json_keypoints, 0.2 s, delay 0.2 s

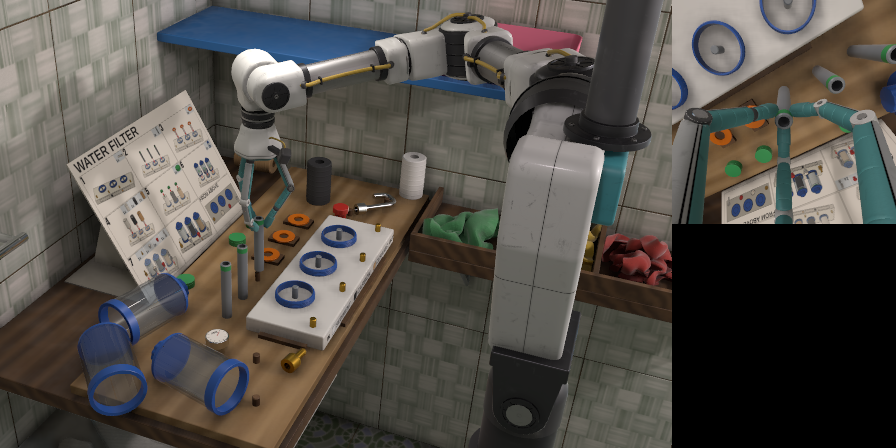R 556 -366 929, 0 0 -100, 87 50 0, 13, tips 0 -13 199, 11 7 199, -11 6 199. Base. Camera -25 849 1702, 29 -82 -50, -93 -36 5
{"arm": {"points": [556.4, -365.9, 1048.5, 541.5, -374.4, 928.6, 570.4, -357.6, 928.4], "thumb": [0.0, -13.2, 198.7], "index": [11.2, 6.9, 198.8], "middle": [-11.4, 6.4, 199.1]}, "base": [0.0, 0.0, 0.000]}

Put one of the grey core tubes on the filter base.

{"arm": {"points": [507.4, -440.1, 1096.2, 498.1, -445.3, 976.2, 515.4, -435.2, 976.1], "thumb": [0.0, -0.7, 194.5], "index": [-5.5, -2.8, 191.7], "middle": [5.7, -3.0, 191.9]}}
